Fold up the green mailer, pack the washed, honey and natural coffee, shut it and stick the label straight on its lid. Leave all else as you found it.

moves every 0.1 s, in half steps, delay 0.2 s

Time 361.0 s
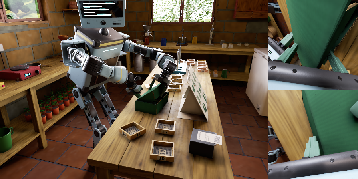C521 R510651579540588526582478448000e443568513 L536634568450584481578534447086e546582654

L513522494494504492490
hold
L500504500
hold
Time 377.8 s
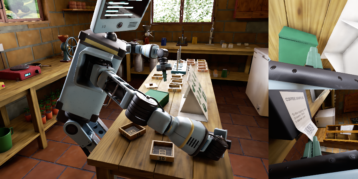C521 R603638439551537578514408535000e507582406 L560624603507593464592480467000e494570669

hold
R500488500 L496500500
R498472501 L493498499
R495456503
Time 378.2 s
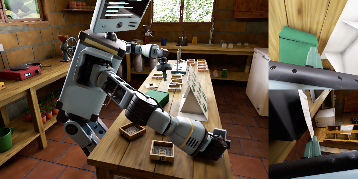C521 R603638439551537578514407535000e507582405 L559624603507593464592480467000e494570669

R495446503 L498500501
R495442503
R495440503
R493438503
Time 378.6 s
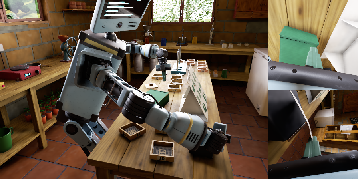C521 R602628439551537577514407535000e503575401 L558624603507593464592480467000e493570670

R488444508
R464468540
R438492574
R428504595
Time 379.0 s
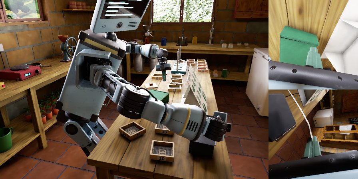C521 R600616441551537577514407535000e497570397 L558624603507593464592480467000e493570670

R434504601498500501500e471482485
R442506606e496472497
R448506612e511472504
R451508615498500501500e522478509
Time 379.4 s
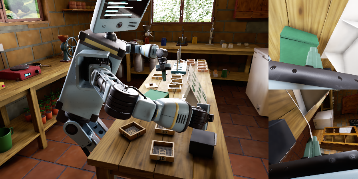C521 R585617461551538577515408536000e490566394 L558624603507593464592480467000e493569670

R456506615e535488516
R462506614498500501500e541502520
R466510617
R472510616498500501500
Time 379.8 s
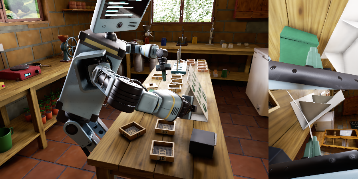C521 R575618485552539576515408537000e497564397 L558624603507593464592480467000e494570670

R476508616498500501500
R483506620498500501500
R488506622498500501500
R492506622 L500500500
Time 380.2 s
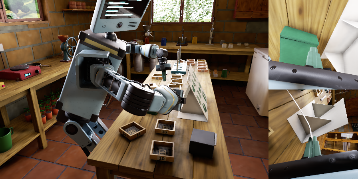C521 R569620511551541576516409538000e510574406 L558624603507593464592480467000e494570670

R497506622498502501500
R504508618
R508508618498500501500e552548602
R516508619e546540609
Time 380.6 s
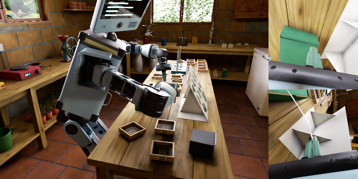C521 R568622537551543575517410540000e524583425 L558624603507593464592481467000e494570670

R524506617498500501500e543524612
R530506608e536508607
R533506595498500501500e528500600
R532504571e519494575
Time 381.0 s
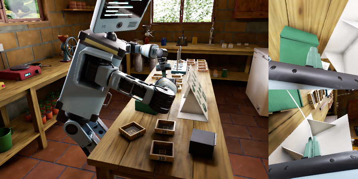C521 R572623562551544574517411541000e534589448 L558624603507593465592481467000e494570670

R527502547
R517500521
R507500505
hold
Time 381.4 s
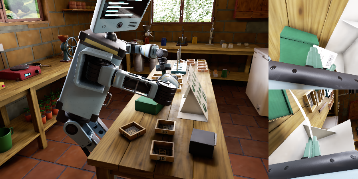C521 R578624576551545574518411542000e536589460 L558624603507593464592480467000e494570670

hold
hold
R500500500
hold
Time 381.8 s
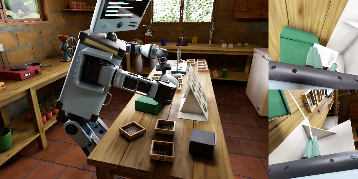C521 R578624576551545574517411542000e536589460 L558624603507593464592480467000e494570670

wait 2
B496501498
B486505493
L496500502 B472510486
B458514480
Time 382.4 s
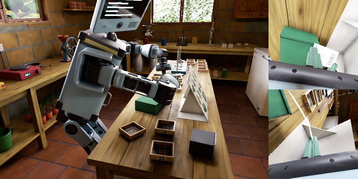C521 R577625575551545573518411542000e533589460 L558624602506593464592481466000e492570670

L493496503 B449517476
B446518474
B449517475
B456515478
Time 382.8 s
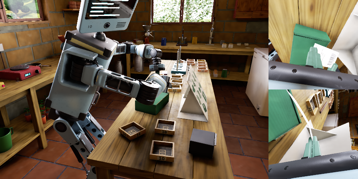C521 R558624573556544570520411540000e508589461 L541623601504593464590480460000e481570673

B467511484
B480507491
hold
hold
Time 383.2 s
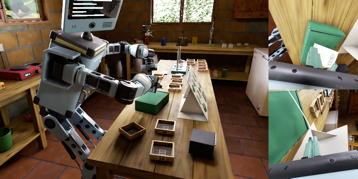C521 R545624572560544567522411539000e489589462 L528623601503593464588480456000e473570675

hold
hold
R496498502500500500500
L498500501
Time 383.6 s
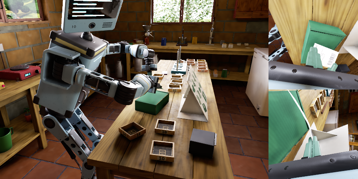C521 R546624572559545567523411539000e490589462 L530624601502593464588481456000e473570675

hold
hold
hold
hold
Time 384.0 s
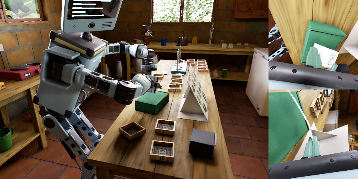C521 R546624572559545567523411539000e489589462 L529624601503593464588480456000e473570675

R501506497500492500500 L497502488
R502512495500484500500 L496506473
R504518489500476500500 L492510455
R502524486500470500500 L489514445
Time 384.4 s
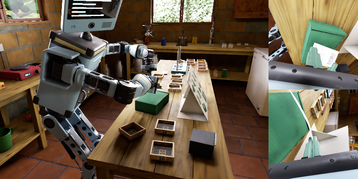C521 R546625572556545570521411540000e490587461 L529624599503593464588480456000e474570675

R503536488500480500500 L487516442
R504544494 L488516444
R500542500 L491520449
R502526499 L493526459
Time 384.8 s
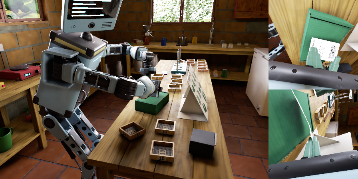C521 R546633569545545577515411543000e490584460 L526628587502593464588481456000e480573669

R500514500 L497528475
L500524491e505504496
L502514499
hold
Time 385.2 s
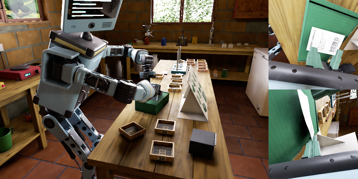C521 R547636569546545577515411543000e490587461 L525633581502593464588481456000e483575666

hold
hold
L502520499
L504540500
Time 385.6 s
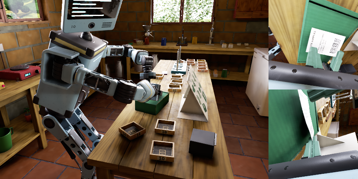C521 R547636569546545577515411543000e490587461 L525634581503593464588480456000e483575666

L502542499
R500498500500500500516 L500532500
R500490500 L500516500
R504484498 L500508500
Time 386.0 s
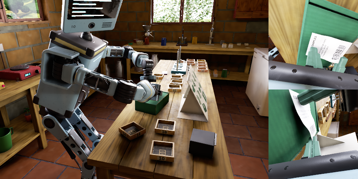C521 R546636569545545577515411543007e490587461 L526641581503593464588480456000e484578665

R514488491499500503500 L498512501500500500500
R523494487497500504500 L498514501
R515494495494502510500 L498516501
R497494508491504513484
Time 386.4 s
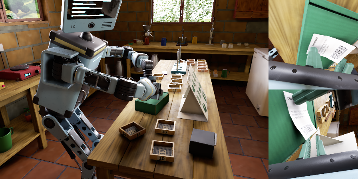C521 R549634568545546577516412544016e491582461 L526641580503593463587479456000e483578665

R472498520491506513500e510464522
R449508532491504513500e504492518
R445516533492504511500e501512515
R450522531495502507500e501522515
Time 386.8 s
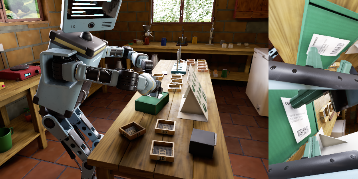C521 R544634571543555572526417549000e493575465 L526641580503593463587479456000e483578665

R466526521497502504500
R485526510499500503500
R495528504 L500518500
R501524502 L500520500
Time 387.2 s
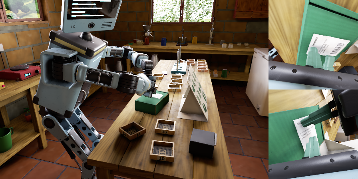C521 R536639576541559570530419550000e493580468 L526641580503593463587479456000e483579665

R500516500
hold
hold
hold
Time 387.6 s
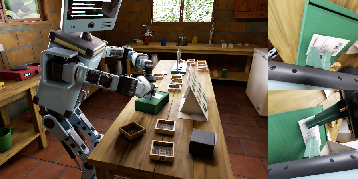C521 R535641576541558570529419550000e492583468 L526641580503593463587479456000e483579665

R504506498
R509504496
R521504488
R535504481
R543506475
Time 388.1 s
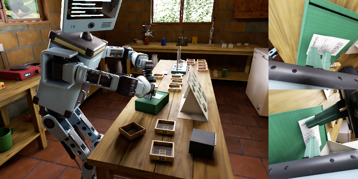C521 R536641575541558570530419550000e493582468 L526641580504593463587479456000e483579665

R541506475
R535506481
R527506487 L501518502
R516510492 L500506500
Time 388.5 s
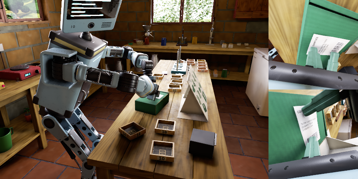C521 R543642571541558570530419550000e493578468 L526641580504593463587479456000e483579665

R513514494 L507494497
L528488484
R506514495 L547490473
L545502474e530498465
